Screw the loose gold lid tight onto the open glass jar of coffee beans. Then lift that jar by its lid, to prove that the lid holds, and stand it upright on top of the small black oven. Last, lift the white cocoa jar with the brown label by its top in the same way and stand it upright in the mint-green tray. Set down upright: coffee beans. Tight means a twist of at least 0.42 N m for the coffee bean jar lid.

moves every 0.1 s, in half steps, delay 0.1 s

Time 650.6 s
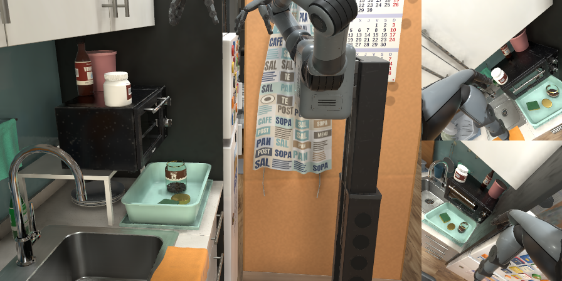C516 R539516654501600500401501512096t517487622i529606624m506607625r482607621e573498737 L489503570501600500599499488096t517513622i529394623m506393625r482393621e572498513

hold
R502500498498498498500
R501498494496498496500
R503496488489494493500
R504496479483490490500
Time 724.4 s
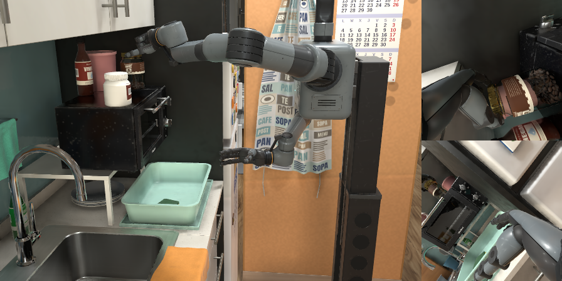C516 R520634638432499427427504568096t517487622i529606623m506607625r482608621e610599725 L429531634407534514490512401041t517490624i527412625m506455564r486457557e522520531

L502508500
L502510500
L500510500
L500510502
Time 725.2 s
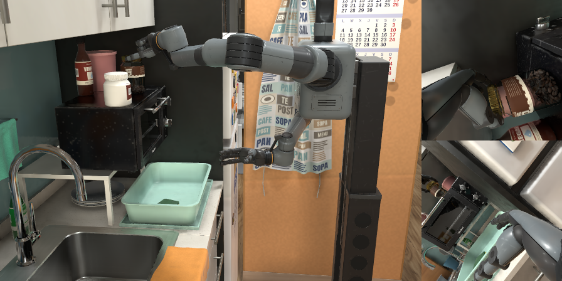C516 R520634638432499427427503568096t517487622i529606623m506607625r482608621e610599725 L430534634407534514490513401041t516490624i527412625m506455564r486457557e521523530

hold
hold
hold
hold
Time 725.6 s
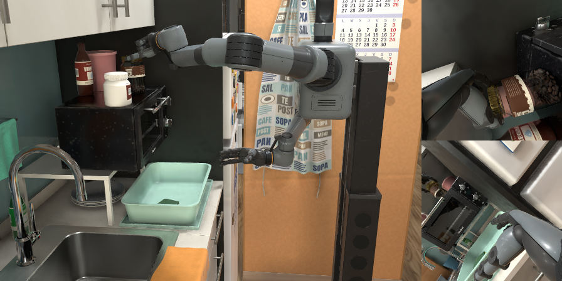C516 R520634638432499427427504568096t517487622i529606623m506607625r482608621e610599725 L429534634407534514490512401041t517490624i527412625m506455564r486457557e521523530

hold
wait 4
L500500500t504472495i497529496
Lt501493500i499507500
Lt500501500i500499500
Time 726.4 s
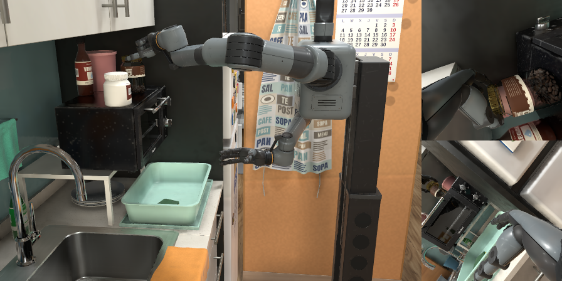C516 R520634638432499427427504568096t517487622i529606623m506607625r482608621e610599725 L429534634407534514490512401041t517491624i527412625m506455564r486457557e521523530

Lt500501500i500499500
Lt500501500i500498500
Lt500501500i500498500
Lt500507500i501493500m500501503r500501502
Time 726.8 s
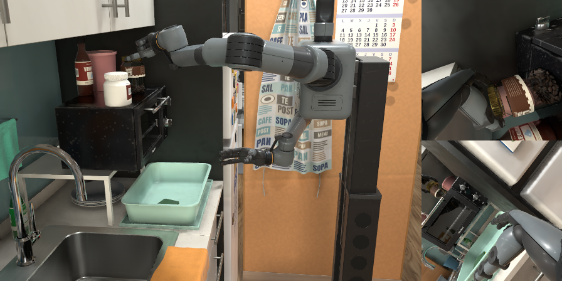C516 R520634638432499427427504568096t517487622i529606623m506607625r482608621e610599725 L430534634407534514490512401046t517494624i528409625m506455564r486457557e521523531

Lt500516499i501489499m500501507r500502506
Lt500520497i501488499m500502507r500503507
Lt501513498m500500506r500501506
Lt500504499m500500505r500500504
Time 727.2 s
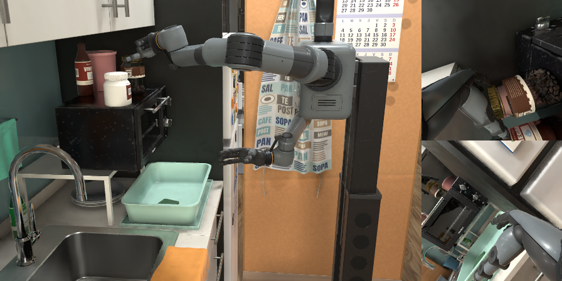C516 R520634638432499427427504568096t517487622i529606623m506607625r482608621e610599725 L429534634407534514490512401071t517514622i529396624m506457571r487460564e521523531

Lr500500503
hold
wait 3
L502500498
L510500497
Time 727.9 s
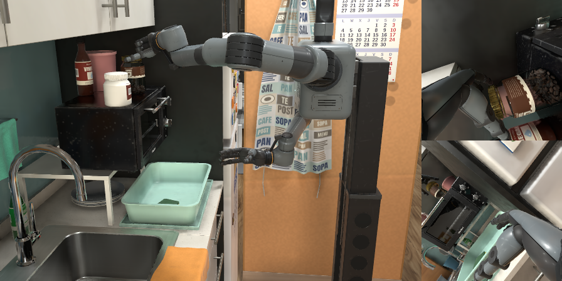C516 R520634638432499427427504568096t517487622i529606623m506607625r482608621e610599725 L430534634407534514490512401071t517513622i529395624m506456574r487460567e521523530

L520498498
L534498496
L547496491
L557498488
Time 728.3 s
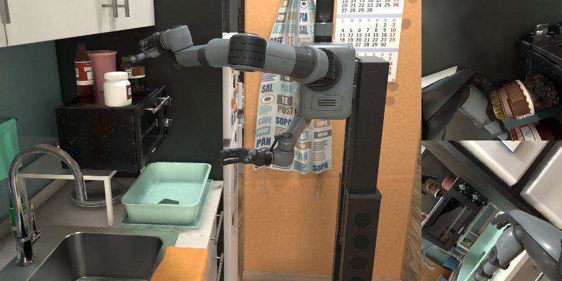C516 R520634638432499427427504568096t517487622i529606623m506607625r482608621e610599725 L436534633407534514490512401071t517513622i529395624m506456574r487460567e524523527

L558500481
L551500470
L539504455500500498500
L525508439
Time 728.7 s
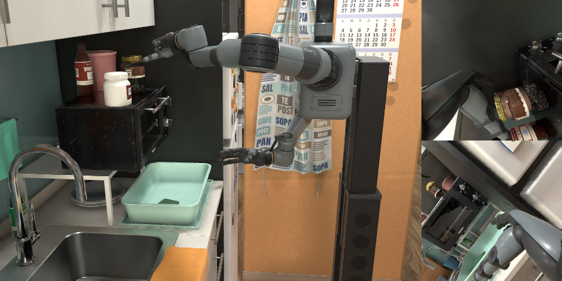C516 R520634638432499427427504568096t517487622i529606623m506607625r482608621e610599725 L448534627407535514490512401071t517513622i529395624m506456574r487460567e532523518

L514510428500500498500
L507512421500500496500
L507512419
L507512417500500496500
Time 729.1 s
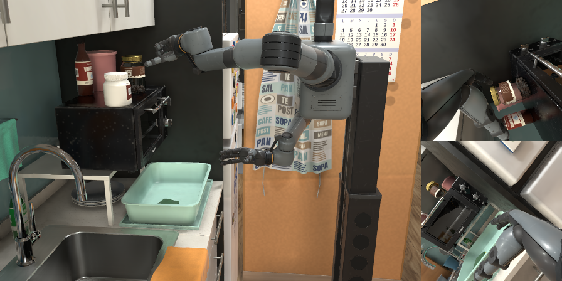C516 R520634638432499427427503568096t517487622i529606623m506607625r482608621e610599725 L450537610408536514490513401071t517513622i529395624m506456574r487460567e546521509

L507510419
L504508433500500498500
L504508447498502496500
L503508455
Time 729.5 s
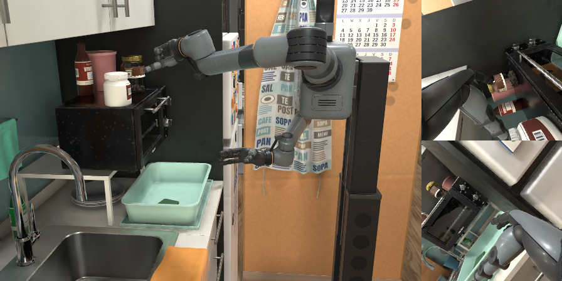C516 R520634638432499427427503568096t517487622i529606623m506607625r482608621e610599725 L452539595409538514490512401071t517513622i529395624m506456574r487460567e558517505

L502504466e530480499
L501506476e520482502
L502502480500498498500e515484504
L500502478e512492503
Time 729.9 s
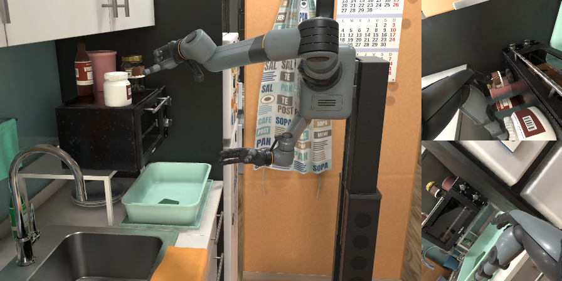C516 R520634638432499427427504568096t517487622i529606623m506607625r482608621e610599725 L452540589409539514490512401071t517513622i529395624m506456574r487460567e563513505

L500502478e510500499
L504508481500502498500e510506497
L504504479e506508497
L501504478e504510498
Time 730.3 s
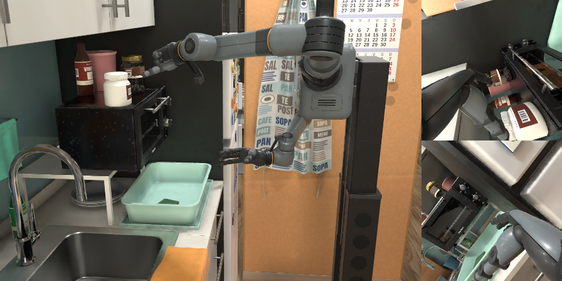C516 R520634638432499427427504568096t517487622i529606623m506607625r482608621e610599725 L452540585409539515489513401071t517513622i529395624m506456574r487460567e566514504

L495506472498500498500e500508498
L484506466e494504501
L473506471500500496500e483494506
L462502486e469486512
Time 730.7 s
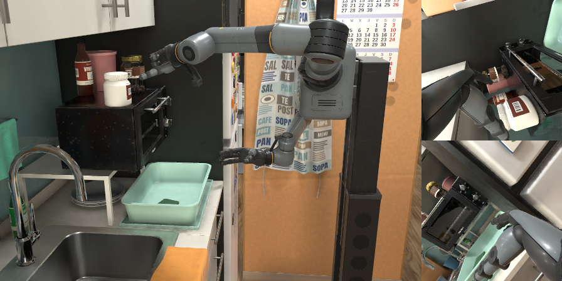C516 R520634638432499427427503568096t517487622i529606623m506607625r482608621e610599725 L449542578410540515489512401071t517513622i529395624m506456574r487460567e566515504

L466500498e469488512
L476502503e477494509
L488500501e487496506
L496498500e494498503
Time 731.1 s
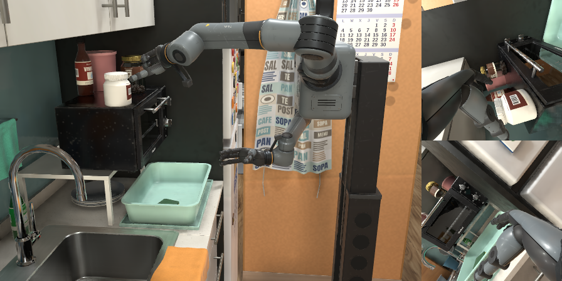C516 R520634638432499427427504568096t517487622i529606623m506607625r482608621e610599725 L444542578410541515489512401071t517513622i529395624m506456574r487460567e561513506

Le500500500
hold
hold
hold
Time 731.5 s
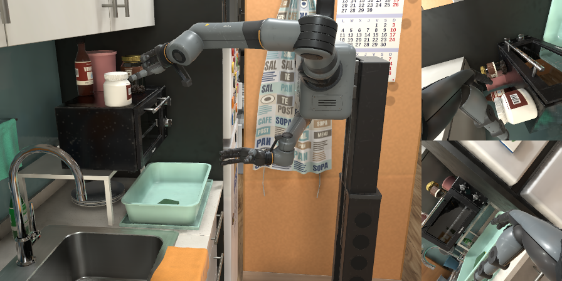C516 R520634638432499427427504568096t517487622i529606623m506607625r482608621e610599725 L444542578410541515489512401071t517513622i529395624m506456574r487460567e561513506

L500498500
L498498498
hold
hold
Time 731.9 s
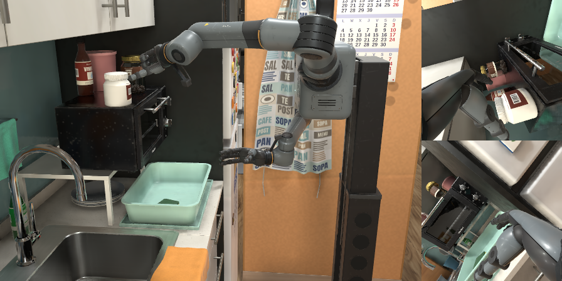C516 R520634638432499427427504568096t517487622i529606623m506607625r482608621e610599725 L443542578410541515489512401071t517513622i529395624m506456574r487460567e561513506

hold
L500498500
hold
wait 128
L494502501
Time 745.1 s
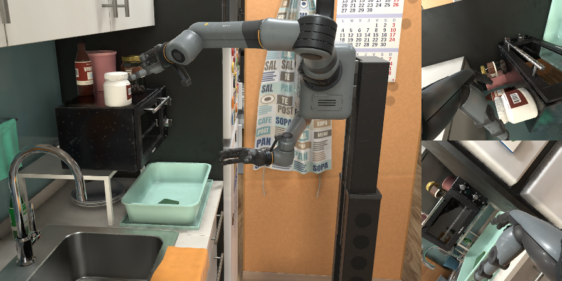C516 R520634638432499427427504568096t517487622i529606623m506607625r482608621e610599725 L443541578410541515489512401071t517513622i529395624m506456574r487460567e561513506

L486502502
L472504503500498502500
L462506506
L457504507
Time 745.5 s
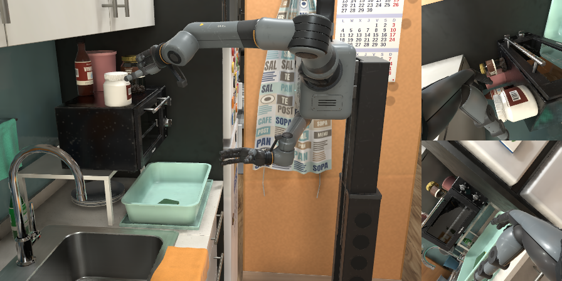C516 R520634638432499427427503568096t517487622i529606623m506607625r482608621e610599725 L438542578409540514490512401071t517513622i529395624m506456574r487460567e556512508

L455502507
L460500506e465510512
L468500506e471512509
L478500502e481510506
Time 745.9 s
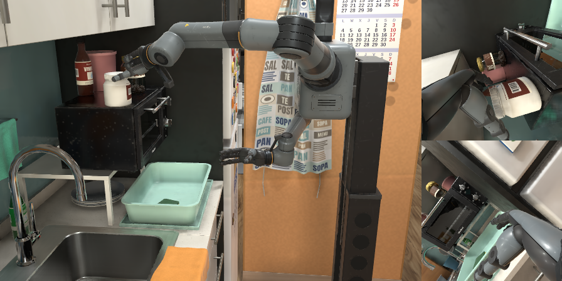C516 R520634638432499427427504568096t517487622i529606623m506607625r482608621e610599725 L429543580410540514490512401071t517513622i529395624m506456574r487460567e548513511

L488498501e488506503
Le496504500
hold
L500500500
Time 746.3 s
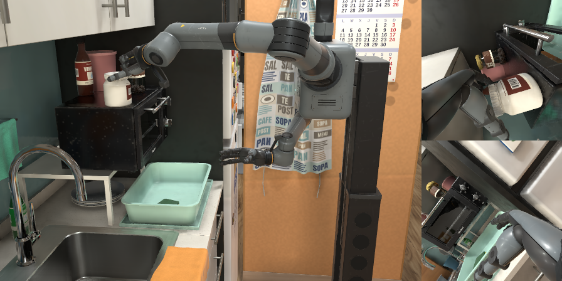C516 R520634638432499427427504568096t517487622i529606623m506607625r482608621e610599725 L428542580409540514490512401071t517513622i529395624m506456574r487460567e547514511

hold
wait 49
Lt500495501i499510501
hold
Lt500493502
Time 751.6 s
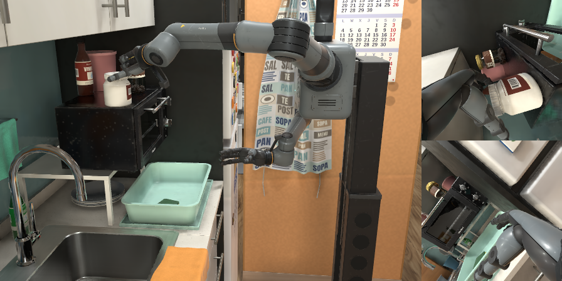C516 R520634638432499427427504568096t517487622i529606623m506607625r482608621e610599725 L427542580409540514490512401064t517510622i528403625m506456574r487460567e546514511

Lt500494501i499506500
Li500501501
hold
Li500499500
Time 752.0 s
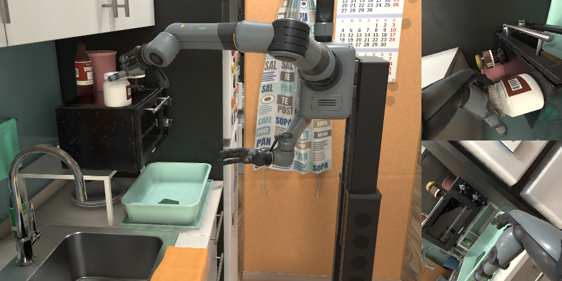C516 R520634638432499427427504568096t517487622i529606623m506607625r482608621e610599725 L427542580409540514490512401057t517504624i528405625m506456574r487460567e546514511

Li500499500
Lt500498499i500498500
Lt500496500i500498500
Lt500495500
Lt500495500i500499500
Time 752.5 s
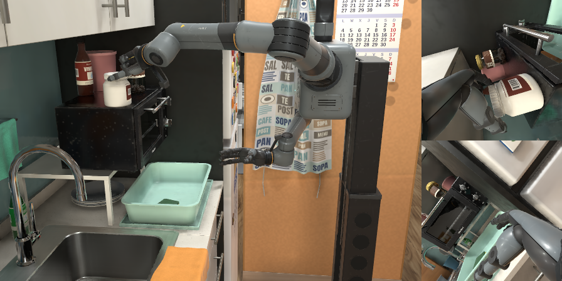C516 R520634638432499427427504568096t517487622i529606623m506607625r482608621e610599725 L427542580409540514490512401054t517501624i528403625m506456574r487460567e546514511

Lt500495500
Lt500495500
Lt500496500i500499500
Lt500496500
Lt500496500
Lt500496500
Lt500497500
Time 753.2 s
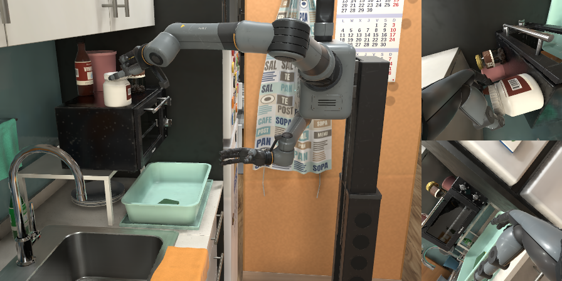C516 R520634638432499427427504568096t517487622i529606623m506607625r482608621e610599725 L427542580409540514490512401045t517491624i528401625m506456574r487460567e546514511

Lt500497500
Lt500493500i499508502r500500499
Lt501478498i498524502m500500497r500500497
Lt502465492i497539498
Lt503460489i496543495m500500497r500500497
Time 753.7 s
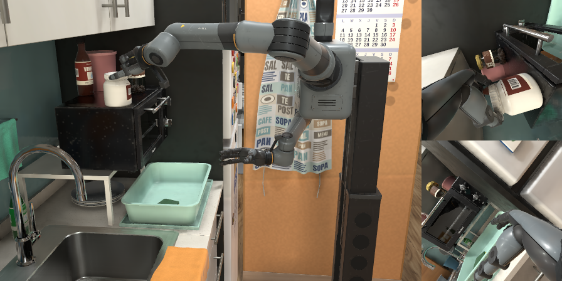C516 R520634638432499427427504568096t517487622i529606623m506607625r482608621e610599725 L427542580409540514490512401038t516486624i528407627m506456572r487460564e546514511

L500498500t504460488i496542494m500500497r500500497
L500494500t506460488m500500497r500500497
L504488500m500500497r500500497
L514480496m500500497r500500497
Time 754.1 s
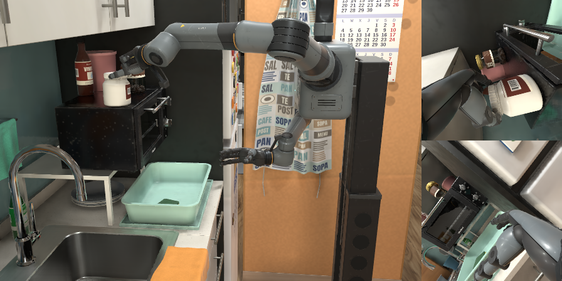C516 R520634638432499427427504568096t517487622i529606623m506607625r482608621e610599725 L427542580410540514490512401037t514485624i528407626m506456569r487460561e547514511

L532478494
L549476492500498500500t508461488i496543494m500500497r500499498
L564482495500500500500
L577486505500506500500
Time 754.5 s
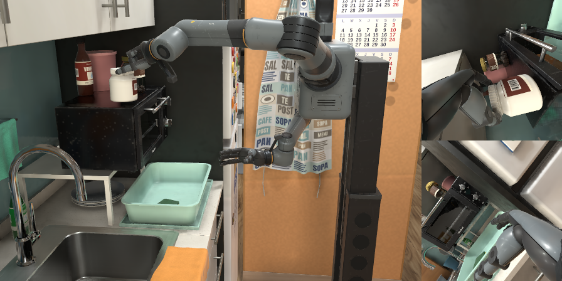C516 R520634638432499427427504568096t517487622i529606623m506607625r482608621e610599725 L437538579409540514490512401037t515485624i528407626m506456565r487459558e555513508

L587496518500510500500m500499498r500499499
L589500536500516500500
L588506550500520498500
L587508559500522498500
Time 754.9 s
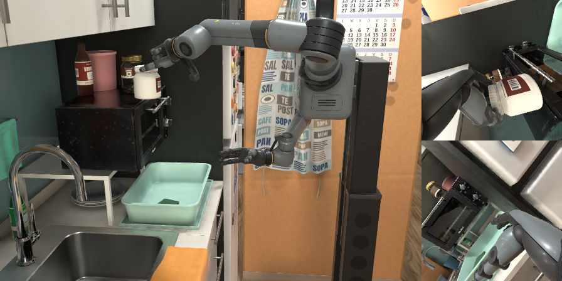C516 R520634638432499427427503568096t517487622i529606623m506607625r482608621e610599725 L456538586411540523480512403038t515485624i528407626m506455563r487458557e567515504

L583514561500524500500
L577520562500524500500
L565530561500520500500
L545542561500514500500
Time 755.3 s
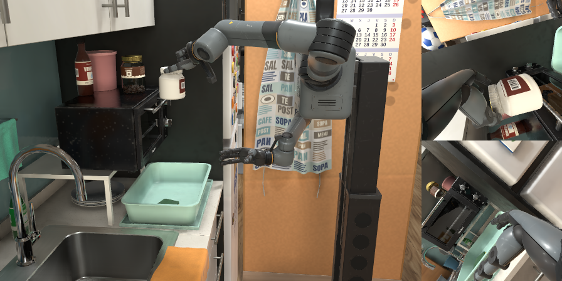C516 R520634638432499427427504568096t517487622i529606623m506607625r482608621e610599725 L471542598416540536466512407038t515485624i528407626m506455563r487458557e570515503

L527558563500510498500t508461488r500499499
L514572567500508498500
L508580568500508500500e430492522
L508582570500506502500
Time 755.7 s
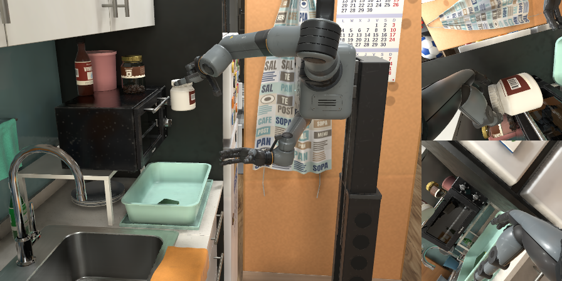C516 R520634638432499427427504568096t517487622i529606623m506607625r482608621e610599725 L476558613419541542459512410038t517486624i528407626m506455563r486457556e558514506

L507584564500504502500
L507586558
L503586542500496500500
L499588524500490500500e437522533
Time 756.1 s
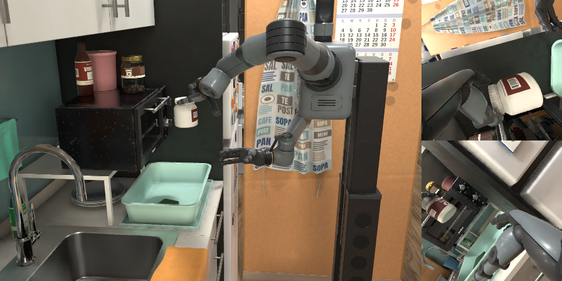C516 R520634638432499427427504568096t517487622i529606623m506607625r482608621e610599725 L477577626419541543458512410038t517486624i528407626m506455563r486457556e541515514

L495592507500482500500e447534528
L493598493500476500500e451540528
L492600487500474500500
L490602485500472500500
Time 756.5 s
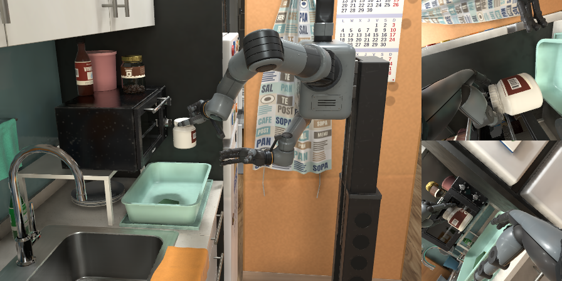C516 R520634638432499427427504568096t517487622i529606623m506607625r482608621e610599725 L475598625413541529473512404038t517486624i528407626m506455563r486457556e530524520

L488602487500474500500
L487600491500480500500
L487594495500486500500
L488588497
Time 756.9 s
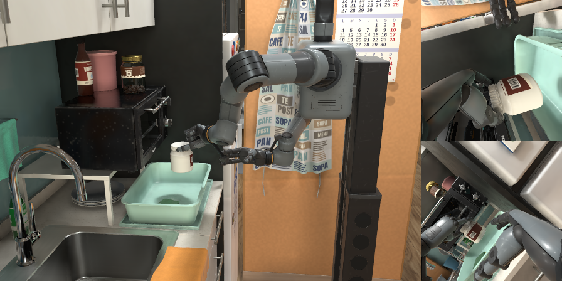C516 R520634638432499427427504568096t517487622i529606623m506607625r482608621e610599725 L472620623410541515489512401038t517486624i528407626m506455563r486457556e522538527

L490580499500496500500
L494568501
L496554502
L498542500
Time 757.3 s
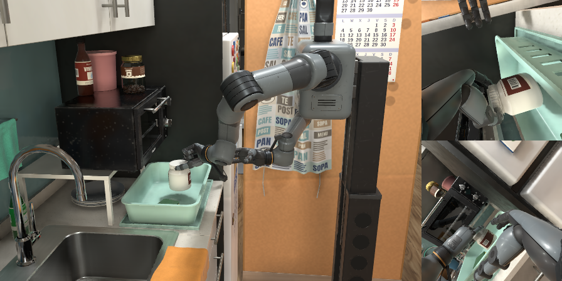C516 R520634638432499427427504568096t517487622i529606623m506607625r482608621e610599725 L470635623410541514490512401038t517486624i528407626m506455563r486457556e519550531

L502532500
L502520500
L502510500
hold
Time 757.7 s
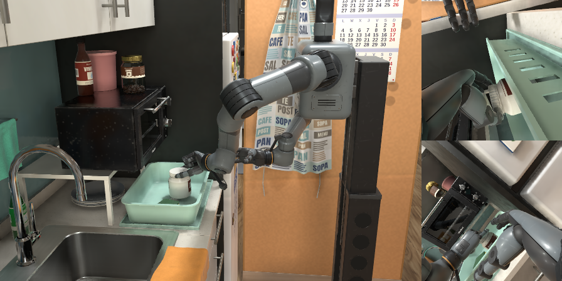C516 R520634638432499427427504568096t517487622i529606623m506607625r482608621e610599725 L470641623410541514490512401038t517486624i528407626m506455563r486457556e519554532

hold
hold
hold
hold
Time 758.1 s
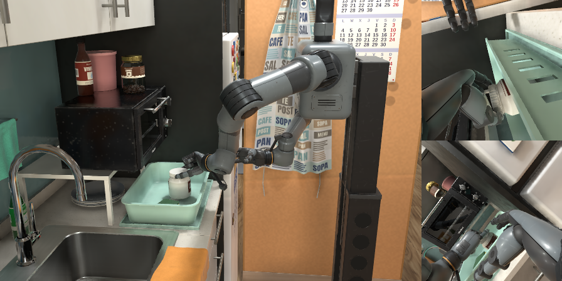C516 R520634638432499427427504568096t517487622i529606623m506607625r482608621e610599725 L470641623410541514490512401038t517486624i528407626m506455563r486457556e519554532

L502498502
L504498502
hold
hold
hold
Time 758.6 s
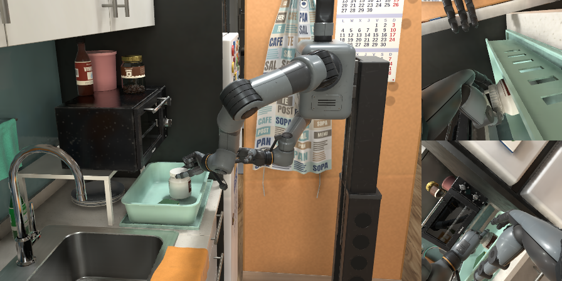C516 R520634638432499427427504568096t517487622i529606623m506607625r482608621e610599725 L470641623410541514490512401038t517486624i528407626m506455563r486457556e519555533

hold
L500500500
L500504500
L502508500
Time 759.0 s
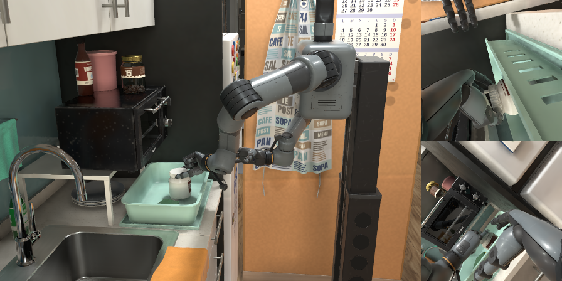C516 R520634638432499427427504568096t517487622i529606623m506607625r482608621e610599725 L470641623410541514490512401038t517486624i528407626m506455563r486457556e519555533

L502508500t504460488i496542494
L502510500
L502510500
L502498500
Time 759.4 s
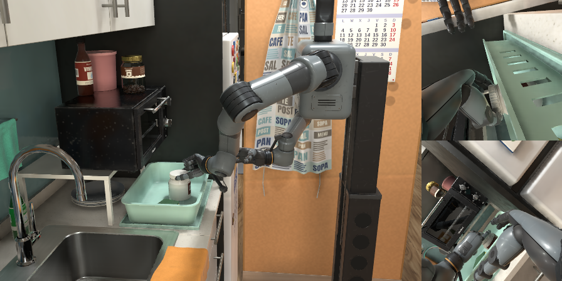C516 R520634638432499427427504568096t517487622i529606623m506607625r482608621e610599725 L470643623410541514490512401038t514485624i528407626m506455563r486457556e520557533

hold
L498498500
Lt508461488
hold
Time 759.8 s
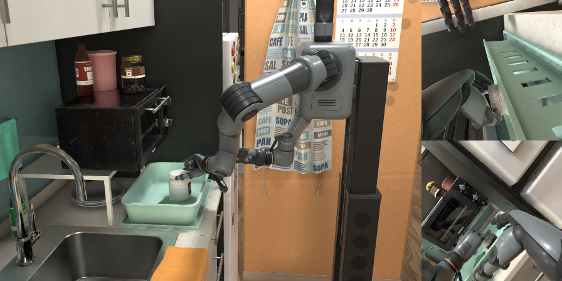C516 R520634638432499427427504568096t517487622i529606623m506607625r482608621e610599725 L470643623410541514490512401038t515486624i528407626m506455563r486457556e520556533

hold
hold
L500500500t507464490i497538496
Lt503483498i499517501
Lt499500500i500499500
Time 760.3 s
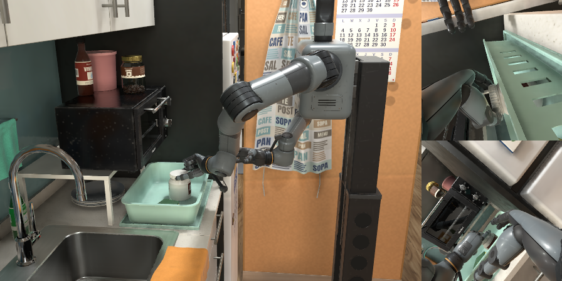C516 R520634638432499427427504568096t517487622i529606623m506607625r482608621e610599725 L470643623410541514490512401038t516486624i528407626m506455563r486457556e520556533

Lt499501500
Lt499501500i500499501
Lt500501500i500498501
Lt500502500i500497500
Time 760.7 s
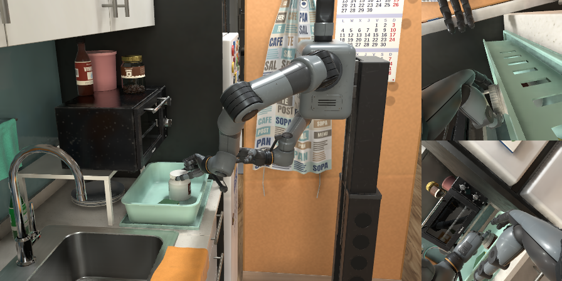C516 R520634638432499427427504568096t517487622i529606623m506607625r482608621e610599725 L470643623410541514490512401043t516489624i528404626m506455563r486457556e520556533

Lt501513499i501494498m500501505r500502504
Lt501524498i501492498m500500506r500503506
Lm500500506r500502507
Lm500500506r500501506
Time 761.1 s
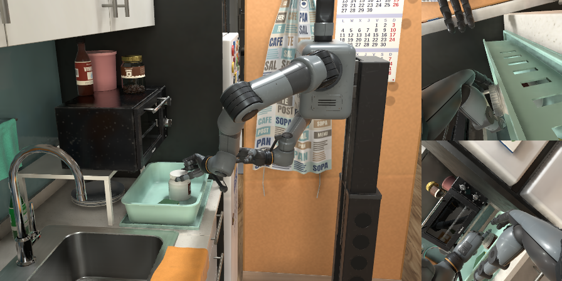C516 R520634638432499427427504568096t517487622i529606623m506607625r482608621e610599725 L470643623410541514490512401064t516507623i529397624m506456568r487459561e520556533

Lt500503499m500500505r500500504
Lm500500504r500500503
hold
hold
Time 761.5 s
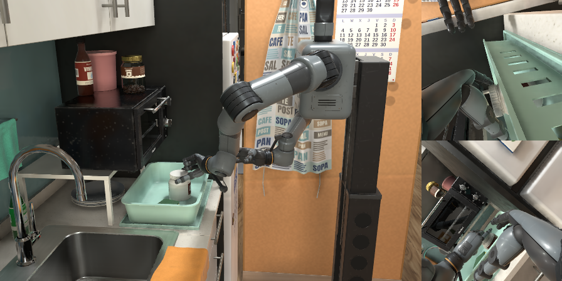C516 R520634638432499427427504568096t517487622i529606623m506607625r482608621e610599725 L470643623410541514490512401072t517513622i529394624m506456575r487460566e520556533

Li500499500
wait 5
L502496500
L504490500
L506480499
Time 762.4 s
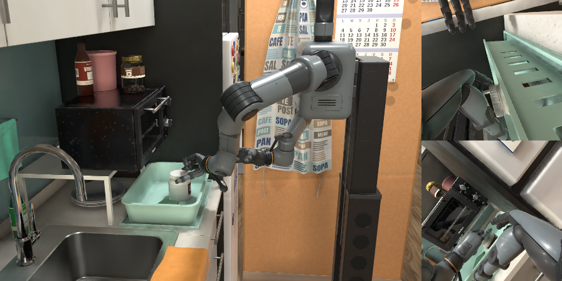C516 R520634638432499427427504568096t517487622i529606623m506607625r482608621e610599725 L470642623410541514490512401071t517513622i529395624m506456575r487460567e520556533

L508468499
L514456498
L520448498
L526444495
